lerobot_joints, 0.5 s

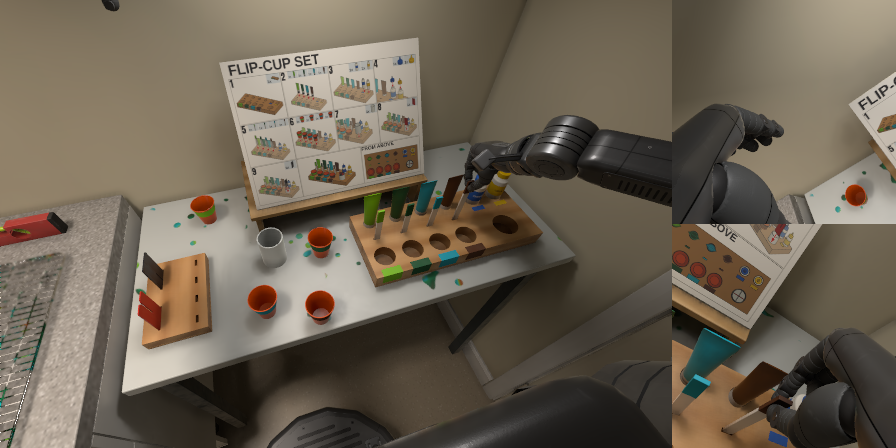R joints 109 87 -122 112 54 -44 49, 450 -446 157, 10 -2 -99, 99 -12 10, 0, tips 16 41 124, 17 55 125, 7 45 63, -11 43 56, -22 42 51. L joints 107 13 -56 61 57 -104 38, 582 91 513, 0 0 -100, -100 0 0, 96, tips 15 12 123, 21 -106 124, 4 -106 125, -13 -107 122, -28 -104 102. Torso joints 349. Base. Head -17 50. Camera 70 -25 616, 61 -19 -77, -29 -96 0
{"right_j1.pos": 108.8, "right_j2.pos": 86.9, "right_j3.pos": -121.6, "right_j4.pos": 111.8, "right_j5.pos": 53.9, "right_j6.pos": -43.9, "right_j7.pos": 48.8, "right_grip.pos": 0, "right_thumb_x.pos": 15.6, "right_thumb_y.pos": 41.2, "right_thumb_z.pos": 123.7, "right_index_x.pos": 16.9, "right_index_y.pos": 55.0, "right_index_z.pos": 124.8, "right_middle_x.pos": 6.8, "right_middle_y.pos": 45.0, "right_middle_z.pos": 62.7, "right_ring_x.pos": -10.5, "right_ring_y.pos": 43.3, "right_ring_z.pos": 55.7, "right_little_x.pos": -22.0, "right_little_y.pos": 41.6, "right_little_z.pos": 51.2, "left_j1.pos": 107.0, "left_j2.pos": 12.6, "left_j3.pos": -55.5, "left_j4.pos": 61.0, "left_j5.pos": 57.2, "left_j6.pos": -104.0, "left_j7.pos": 38.1, "left_grip.pos": 100, "left_thumb_x.pos": 15.1, "left_thumb_y.pos": 12.0, "left_thumb_z.pos": 123.1, "left_index_x.pos": 21.1, "left_index_y.pos": -105.6, "left_index_z.pos": 124.2, "left_middle_x.pos": 4.0, "left_middle_y.pos": -106.2, "left_middle_z.pos": 125.3, "left_ring_x.pos": -12.5, "left_ring_y.pos": -106.9, "left_ring_z.pos": 121.5, "left_little_x.pos": -28.1, "left_little_y.pos": -104.4, "left_little_z.pos": 102.2, "t1.pos": 348.8, "forward.pos": 0.0, "left.pos": 0.0, "turn_left.pos": 0.0, "pan.pos": -17.1, "tilt.pos": 49.9}

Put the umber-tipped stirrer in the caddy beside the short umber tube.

{"right_j1.pos": 108.1, "right_j2.pos": 86.7, "right_j3.pos": -121.9, "right_j4.pos": 111.6, "right_j5.pos": 53.1, "right_j6.pos": -43.2, "right_j7.pos": 49.5, "right_grip.pos": 0, "right_thumb_x.pos": 16.5, "right_thumb_y.pos": 50.5, "right_thumb_z.pos": 120.4, "right_index_x.pos": 18.1, "right_index_y.pos": 46.1, "right_index_z.pos": 121.6, "right_middle_x.pos": 6.8, "right_middle_y.pos": 45.0, "right_middle_z.pos": 62.6, "right_ring_x.pos": -10.3, "right_ring_y.pos": 42.8, "right_ring_z.pos": 55.8, "right_little_x.pos": -21.5, "right_little_y.pos": 41.5, "right_little_z.pos": 51.2, "left_j1.pos": 107.0, "left_j2.pos": 12.6, "left_j3.pos": -55.6, "left_j4.pos": 61.0, "left_j5.pos": 57.2, "left_j6.pos": -104.0, "left_j7.pos": 38.1, "left_grip.pos": 100, "left_thumb_x.pos": 15.1, "left_thumb_y.pos": 12.0, "left_thumb_z.pos": 123.1, "left_index_x.pos": 21.1, "left_index_y.pos": -105.6, "left_index_z.pos": 124.2, "left_middle_x.pos": 4.0, "left_middle_y.pos": -106.2, "left_middle_z.pos": 125.3, "left_ring_x.pos": -12.5, "left_ring_y.pos": -106.9, "left_ring_z.pos": 121.5, "left_little_x.pos": -28.1, "left_little_y.pos": -104.4, "left_little_z.pos": 102.2, "t1.pos": 348.7, "forward.pos": 0.0, "left.pos": 0.0, "turn_left.pos": 0.0, "pan.pos": -17.0, "tilt.pos": 49.9}
